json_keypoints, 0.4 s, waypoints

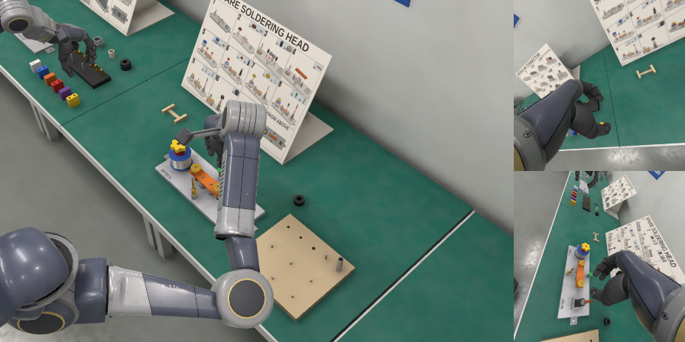R 525 -77 199, -2 5 -100, 40 92 4, 22, tips 15 28 124, 24 65 126, 6 66 126, -10 40 66, -21 39 59. L 481 399 192, 0 -1 -100, -97 -26 1, 48, tips 15 -15 124, 24 -78 125, 6 -78 125, -10 -40 66, -21 -39 60. Base. Camera 11 -756 1097, 45 49 -74, 73 -68 0
{"right": {"points": [527.3, -82.2, 318.7, 516.8, -95.9, 198.1, 533.7, -57.3, 199.6], "thumb": [14.8, 28.4, 124.0], "index": [24.1, 65.3, 125.7], "middle": [5.8, 65.7, 125.5], "ring": [-10.1, 40.0, 65.9], "little": [-21.5, 39.2, 59.4]}, "left": {"points": [481.3, 399.6, 312.1, 447.8, 390.1, 192.3, 513.7, 407.6, 191.9], "thumb": [14.8, -15.0, 124.5], "index": [23.7, -78.0, 125.0], "middle": [6.3, -78.4, 124.9], "ring": [-9.8, -39.8, 66.5], "little": [-21.1, -38.8, 59.6]}, "base": [0.0, 0.0, 0.000]}

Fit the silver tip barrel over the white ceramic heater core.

{"right": {"points": [561.7, -211.4, 272.8, 545.1, -223.1, 152.6, 576.1, -194.1, 153.0], "middle": [5.8, 65.7, 125.6], "ring": [-10.1, 40.0, 66.1], "little": [-20.9, 39.1, 58.8]}, "left": {"points": [481.5, 399.0, 312.7, 447.7, 389.5, 192.9, 514.2, 407.2, 192.5], "thumb": [14.9, -14.5, 124.1], "index": [23.8, -77.6, 125.0], "middle": [5.6, -78.0, 124.9], "ring": [-9.9, -39.8, 66.3], "little": [-20.9, -38.7, 59.7]}, "base": [0.0, -0.1, 0.000]}
